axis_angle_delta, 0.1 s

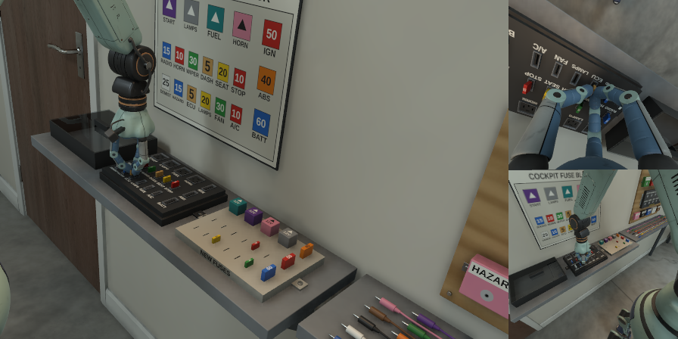R 421 -23 54, 0 0 -100, 27 96 0, 0, tips 0 -9 145, 5 6 143, -5 6 144. Base. Camera -297 -698 552, 80 40 -44, 49 -86 11

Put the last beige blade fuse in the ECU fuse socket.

position: 0.0 0.0 -0.7; gripper: 4.2; thumb: 0.0 3.1 -2.6; index: -3.2 -2.3 -3.7; middle: 3.3 -2.2 -3.7
base: 0.0 0.0 0.0
